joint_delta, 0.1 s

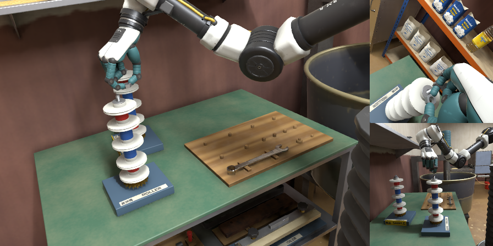R joints 47 31 81 57 -103 -41, 562 -365 296, 0 0 -100, 66 75 0, 5, tips 18 32 106, 18 60 108, 7 45 63, -10 43 56, -22 42 51. Torso joints 412. Base. Camera 394 327 544, 5 -89 -46, -99 -1 -10

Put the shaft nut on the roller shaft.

R572458394478463384495t501507497i501492496m500500500r500500500l500500500 B500500500
